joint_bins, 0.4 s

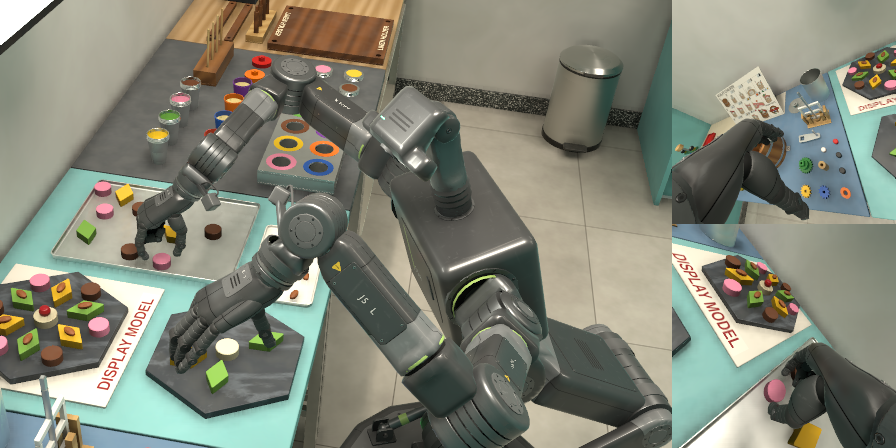R joints 129 59 -107 114 -112 66 -119, 580 -249 37, 0 0 -100, 100 0 0, 28, tips 15 17 125, 15 76 126, 6 43 74, -10 41 66, -22 39 60. L joints 146 54 -83 92 90 -97 39, 546 288 300, 0 0 -100, -100 0 0, 96, tips 15 12 123, 21 -106 124, 4 -106 125, -13 -107 122, -28 -104 102. Torso joints 94. Base. Camera 687 1130 1139, -25 -76 -60, -96 26 7

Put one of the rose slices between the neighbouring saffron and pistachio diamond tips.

123 128 126 129 122 124 132 48 128 131 128 128 122 128 128 128 128 128 128 128 128 128 128 128 128 128 128 128 128 128 255 128 128 128 128 128 128 128 128 128 128 128 128 128 128 128 128 128 128 128
